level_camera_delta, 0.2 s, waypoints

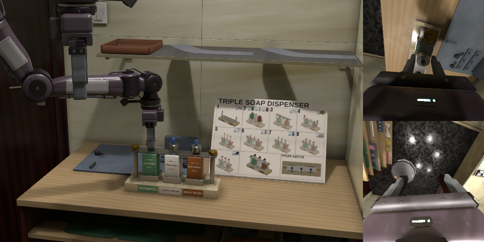R -171 183 859, 0 100 0, 16 0 -99, 110. L -101 553 1663, 1 100 1, 3 -1 100, 41. Base. Camera 721, 0 28 96, 100 -1 0

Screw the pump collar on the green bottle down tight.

R500500500 L500500500500450500500 B500500500
